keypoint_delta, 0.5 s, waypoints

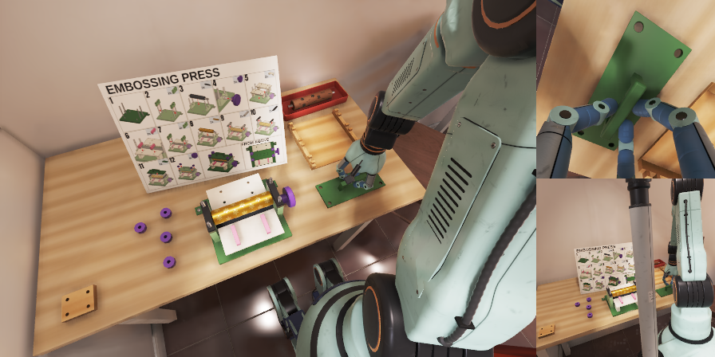R 239 600 348, 0 100 1, -38 0 93, 19, tips 0 -19 147, 14 9 146, -15 9 146. Base. Head -22 60. Camera 642, 0 87 50, 100 0 0

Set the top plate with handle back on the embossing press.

R500493500493501517507501483t500508497i494495496m505494497 E500499
